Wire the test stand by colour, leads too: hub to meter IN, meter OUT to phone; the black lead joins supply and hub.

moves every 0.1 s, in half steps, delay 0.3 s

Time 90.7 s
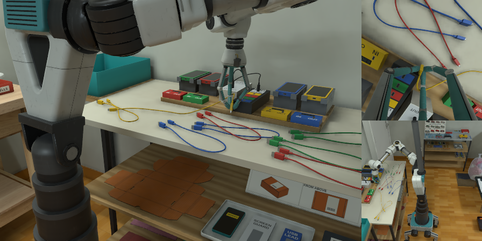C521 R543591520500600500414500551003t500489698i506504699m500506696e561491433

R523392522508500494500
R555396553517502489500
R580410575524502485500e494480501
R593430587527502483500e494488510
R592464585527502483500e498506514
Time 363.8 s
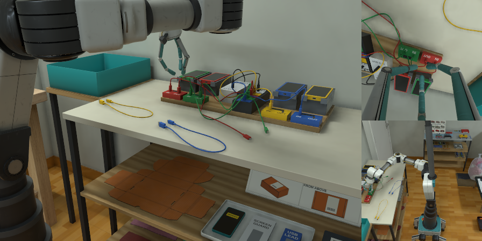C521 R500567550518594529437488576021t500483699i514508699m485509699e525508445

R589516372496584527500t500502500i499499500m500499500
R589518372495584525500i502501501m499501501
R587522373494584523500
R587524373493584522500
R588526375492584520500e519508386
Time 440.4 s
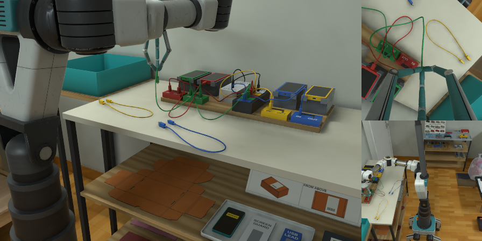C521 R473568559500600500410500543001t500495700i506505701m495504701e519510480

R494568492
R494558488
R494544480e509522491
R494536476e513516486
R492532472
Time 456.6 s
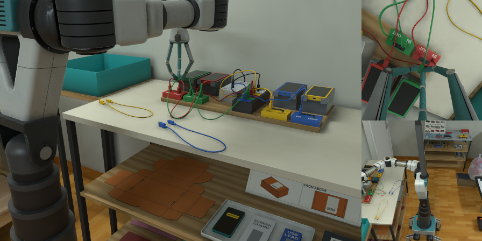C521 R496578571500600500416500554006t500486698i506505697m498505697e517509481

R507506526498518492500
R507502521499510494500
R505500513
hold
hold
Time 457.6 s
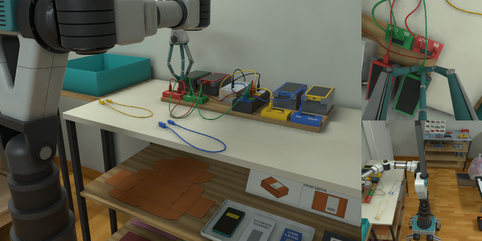C521 R499581579507600496426508567005t500486698i506505697m498506697e506509490

R497498499501504497500
R498498501
R500498504
R501496506
R501498506
R503498505m523478485
R503498505m525481484
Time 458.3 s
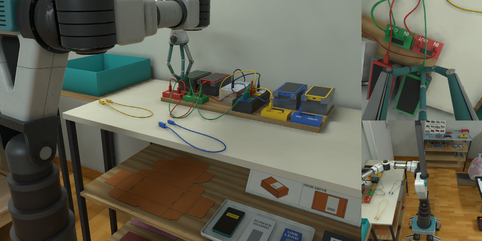C521 R499581579508600496428509568005t500486698i506505697m499505697e506509490

hold
hold
hold
R501498506
R502498508
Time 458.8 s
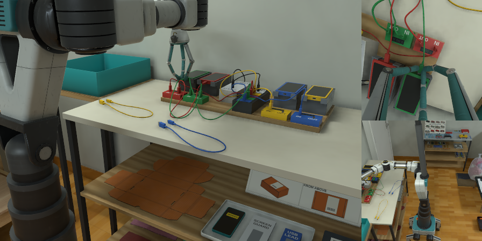C521 R500581580508600496428509568006t500486698i508504697m501505697e505509491

hold
hold
hold
R501498506t500528489i469484484m523480485
R502500508t500529488i468484483
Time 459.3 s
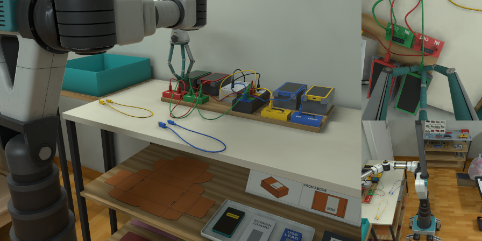C521 R500581580508600496428509569007t500485698i509503697m502505696e504510491

Ri467485483m523480484
hold
R498498505
Ri464487483m520481486
hold
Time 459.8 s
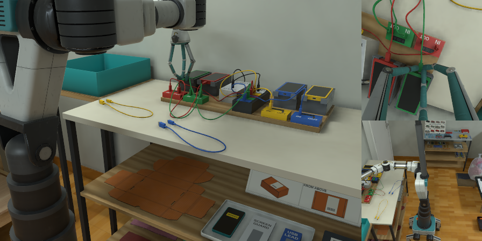C521 R501581580508600496428509569009t500485698i511501698m505504695e503510491

hold
R497498506503506501500t500528489i464489483m519482487
R496496509503514501500
R496496509502520499500i465490484m517483488
R496498509502522499500t500527489
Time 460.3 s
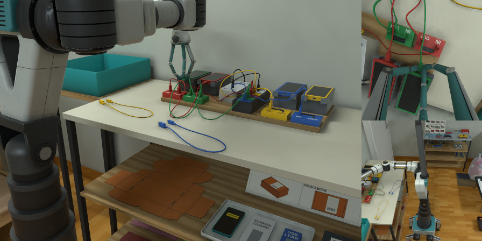C521 R501581580508600496428509569010t500485698i511501698m506504694e503510491

R496498509502522499500
R497498511502524499500t501526490i464492484
R497498511500524500500
R497498511502522499500
R497498511503514501500i467488485
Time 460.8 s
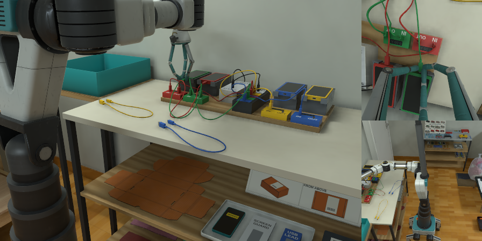C521 R501581581508600495439509579011t500485698i512500698m507503694e501510493

Rm515484490
Ri467489485
hold
R497498506502500499500i466491485
hold
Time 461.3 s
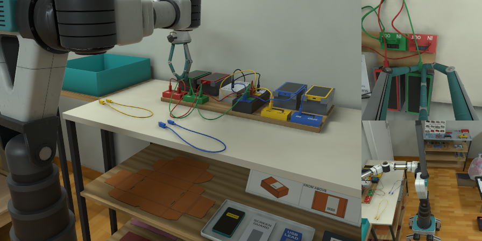C521 R501581581507600494449509586012t500484699i513499698m508502693e500510494

hold
R496498500t501526490i467492486m512486491
R491496491t501524492i470494488m510488493e519492493
R485488481t501522492i472495489m508489494
R477478469t501521493i474494490m508489495
R464462453500498500500t501517494i475492490m507487495
R452452442499492503500t501516494i476492490m507487495
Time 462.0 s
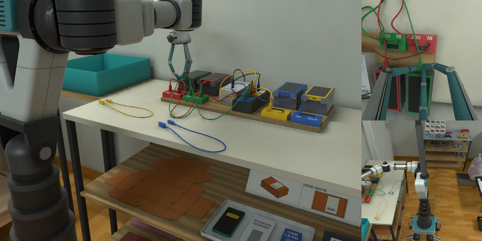C521 R501581581507600494449509586011t500485699i513500698m507503694e501510493

R433458431501476506500t501516495i477492490m506487495
R416476422503458510500t501515495e555494462
R406498416503444510500t501515495
R407516418504440512500
R418544430503452510500
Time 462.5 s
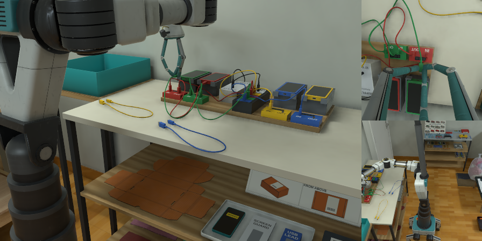C521 R492574572506600496444507583010t500486698i512502699m507505694e512506486

R436566447501468506500t501515495i478492491m505488496
R455584465500482504500
R467588476499492503500e503546496
R480576483
R487560489
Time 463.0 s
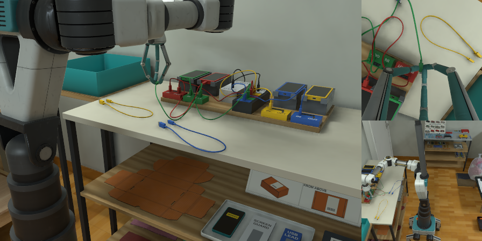C521 R472582555501600500417500556010t500486699i512502699m506505694e521513478

R492544493t501515495i478491490
R494534497t501515495
R497520499t501515495
Rt501511497i484493493m504492497
Rt500504499i494498498m501497499
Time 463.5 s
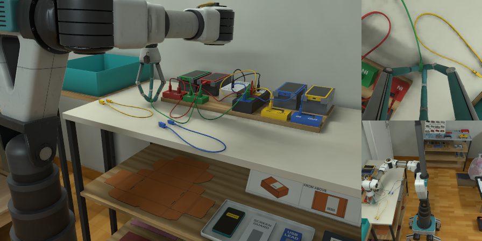C521 R469596553500600500416500554010t500486699i512502699m506505694e521520477

Rt500499500i501500500m499500500
Rt500499500i501501500m499501500
Rt500499500i501501500m498501500
Rt500498500i501501500
Rt500494500i505504500m492503502
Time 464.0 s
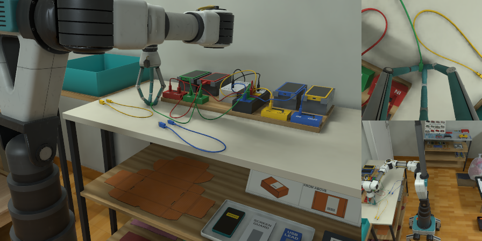C521 R469598553500600500416500554013t500484699i514503699m506506695e521520477

Rt500491500i506507500m483505503
Rt500493500i506509500m481504504
Ri504508501m486502503
Rt500498501i501503501m493500502
Rt500503501i499500501m496500501
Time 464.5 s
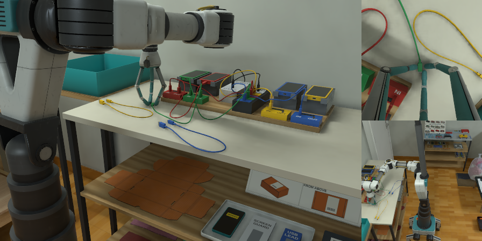C521 R469598553500600500416500554025t500476699i519508699m493510697e521520477

Rt500506499i493496498m506495498
Rt500513496i484490495m514491495
R497496499t500515495i481489493m517490493
R497480499500496500500t500497501i506503502m492505502
R497464499500490500500t500491504i511507504m487509505
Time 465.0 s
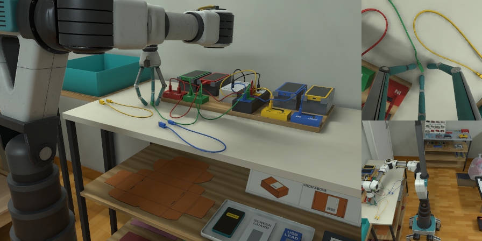C521 R469598553500600500416500554025t500479699i516510698m486508698e521521477

R497458499500474500500t500489504i512508504m486510505
R499462498500460500500t500497501i504503501m496503501
R499470498500448500500i500500499m501500500
R499474498500446500500t500501499i498499499
R499478498500450500500i499499500m501499500
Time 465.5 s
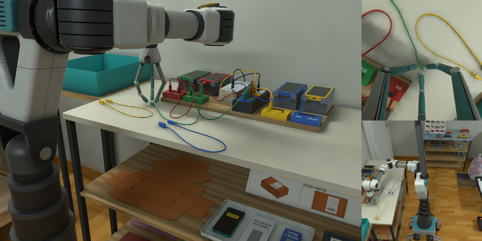C521 R469594552500600500413500548033t500478700i520511700m480512700e522518477

R499480498500460500500e502484499
R500486500500476500500
hold
R497498499499496498500
hold
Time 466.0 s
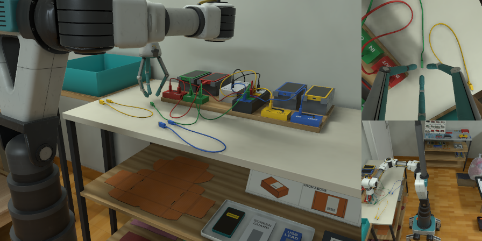C521 R469588552499600500401499511032t500478699i519511700m481511700e522514477

hold
hold
hold
Rt500504500i495497500m505497499
hold
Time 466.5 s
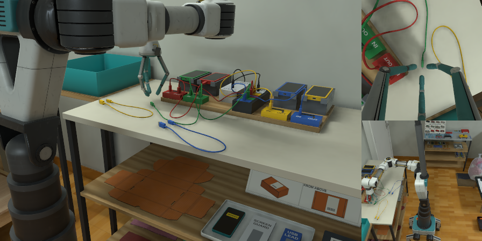C521 R469588552500600499400500508032t500478699i519511700m481511700e522514477

Rt500504501i495497500m505497500
Rt500501500m501499500
Rt500506498i492496497m507496497
Rt500502500i500500499m501499500
Ri502501501
Rt500499501
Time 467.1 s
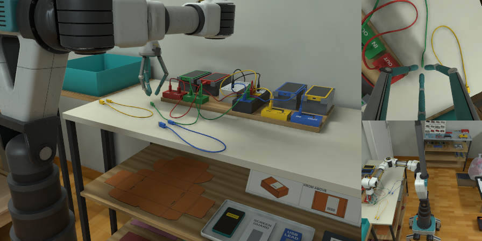C521 R469588552500600499400500508020t500483699i513507700m486508699e522514477

hold
hold
R493504495503486494500
R489508488506470486500
R484514482509452477500
R481516481508444473500
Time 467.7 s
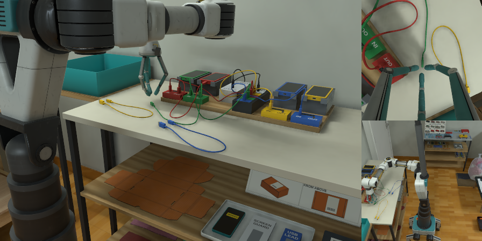C521 R469588552500600500400500508018t500485700i514508700m487507700e522514477

R481518481507446474500
R483518484503452476500
R487522489501466481500
R491528491501478488500
R495526494499488494500
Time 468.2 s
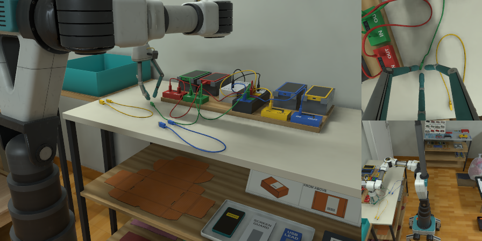C521 R467592549516598508405517473018t500485700i514508700m487507700e520513479

R496520497501494497500
R500510500502498495500
R504504503503500494500
R507502505500500500500
R513502507497500508500
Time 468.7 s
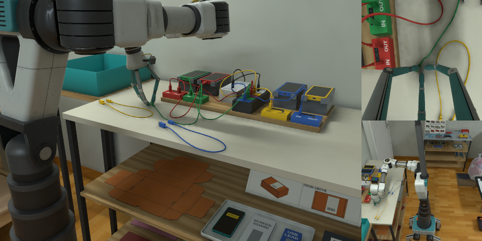C521 R467597548522597510412524460018t500485699i514508700m487507700e519515480

R517502507494502514500
R517504507491500518500t500499501
R515506508489500522500
R513506507488500524500t500501500
R512504505488500524500
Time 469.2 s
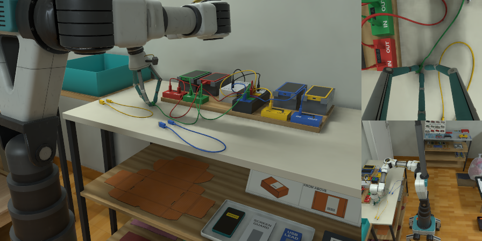C521 R469597549519598509411521460018t500484700i514508700m487507700e521516478

R510504506491500521500e513506486
R505506504493500504500i500499500m499500500
R498508501498502488500t500504500i498497500m502498500
R494508501501500484500t500506499i496496500m504497500
R497508499t500501499
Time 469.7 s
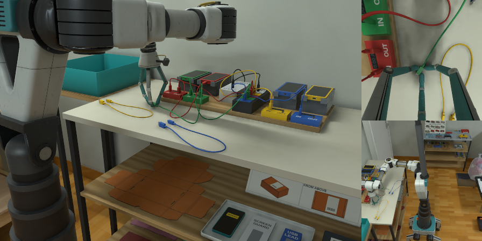C521 R471598550502600501409502458018t500484700i513509699m487508699e523517476

Rt500505498i496498498m503498499
Rt500511496i490494496m509493496
Rt500517494i484490493m514490493
Rt500517494i483488493m515489494
Ri485488494
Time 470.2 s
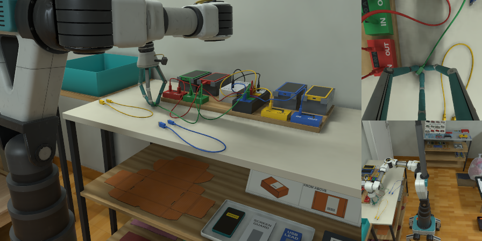C521 R471598551509600501410508458015t500485700i512508699m490507699e521516478

Ri487488494m512490495
Rt500516495m511490495
Ri488487495
hold
hold
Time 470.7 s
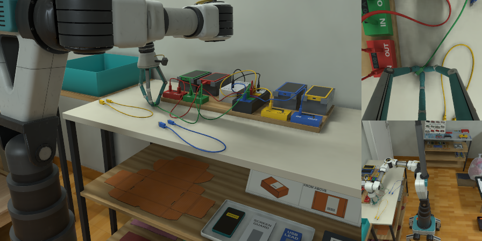C521 R471599550509600501410508458010t500487699i509508697m493506697e521516478

Ri489486495m510489495
R502506499
R505506497
hold
R505506497
Rt500516494i490485495m510488495
hold
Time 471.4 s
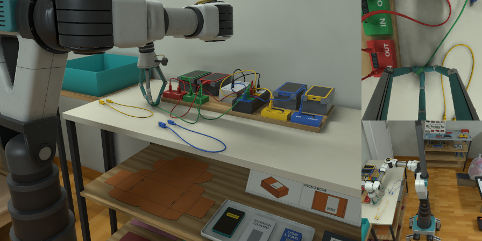C521 R471599550509600501410509458010t500487699i508507697m493506697e521516478

hold
R501472497499506498500i491485495m509489495
R502434499499510498500
R499390503502516499500t500515495i494488496m506491497
R501368506502520499500t500513496i496490498m502493499
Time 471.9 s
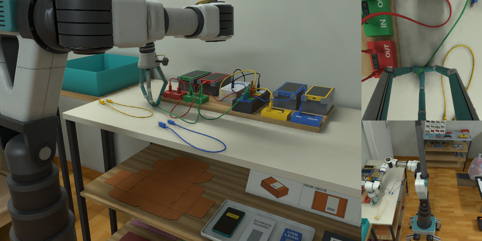C521 R472598550509600501409508459010t500486699i509506698m493505697e522516477

R523370526502534499500m502492499e491432505
R548388549502548499500m503492498e486440507
R575426574504560498500t500515495i495490497e477460517
R590466586504566498500t500512496i490493496m509494496e470486525
R590506586503566496500e464508530
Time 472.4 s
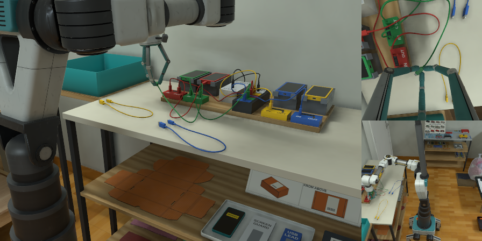C521 R475575553510600501404509474011t500486699i510506699m492505698e522506477

R576532573503558496500t500513496i489492495m510493496e464520530
R549548547504544495500t500514495i487491494m511492495
R523550522504528495500t500516494i486489493m513491494
R505536506t500514495i488490494m511492495
R500518500t500511496i491492496m508493496
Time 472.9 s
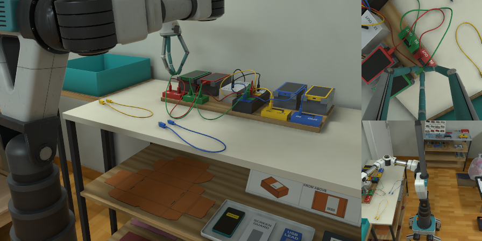C521 R493573569510599497403510521010t500487699i509507698m493506698e515502483

Rt500511497
hold
hold
hold
hold
